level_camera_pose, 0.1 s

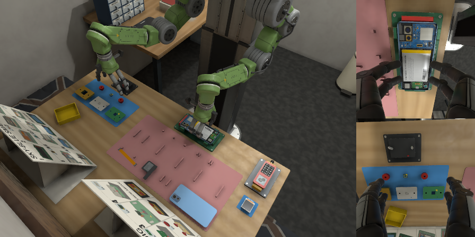R -289 783 817, 0 100 0, 79 0 -61, 126, tips 18 -74 147, 18 74 147, -18 74 147, -18 -74 147. L 115 848 618, 0 100 0, 61 0 79, 56, tips 19 36 138, 18 -36 138, -18 -36 138, -18 36 138. Base. Camera 889, 1 79 62, 100 -1 0
R428696454500600500579500439126t500500500i500500500m500500500r500500500 L529712405500600500561500579056t500500500i500500500m500500500r500500500 B500500500

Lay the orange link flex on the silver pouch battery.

L529712405501600500561500579057t500501500i500499500r500501500
